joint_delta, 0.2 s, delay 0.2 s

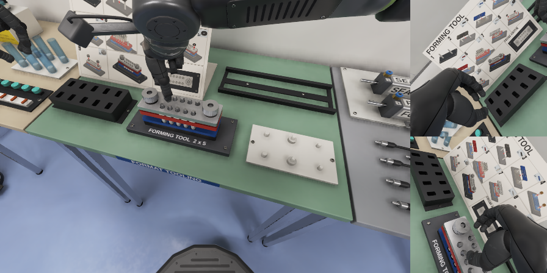R joints 130 10 -100 99 83 -69 74, 483 89 126, -1 -1 -100, 94 34 -1, 45, tips 15 17 124, 24 76 125, 6 77 125, -10 40 66, -22 39 59. L joints 123 73 -88 89 107 -74 -14, 531 393 180, 7 -4 -100, -84 53 -8, 18, tips 15 -30 125, 24 -63 126, 6 -63 125, -10 -40 66, -21 -39 60. Torso joints 176. Camera 160 3 396, 58 -1 -82, 0 -100 0

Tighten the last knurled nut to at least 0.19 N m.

R473453501435495539441499t499500500i500500500m501500500r500500500l500500500 L499500499501500501500500t500501499i500500500m500499500l500500500
